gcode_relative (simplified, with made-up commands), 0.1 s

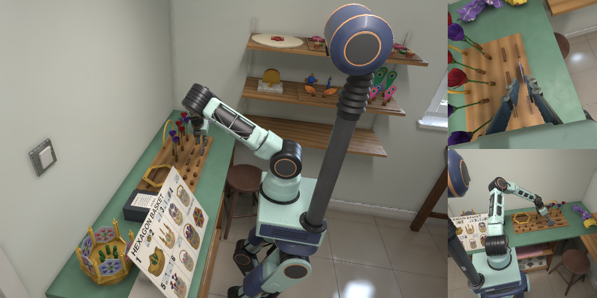R 434 -474 117, 0 -50 -87, -100 0 0, 20. Base. Camera 144 843 970, 10 -83 -55, -99 -16 6

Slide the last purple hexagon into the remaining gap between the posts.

G91 G1 X-0.4 Y-8.9 Z-15.2 A0.0 B0.0 C0.0 S17.0
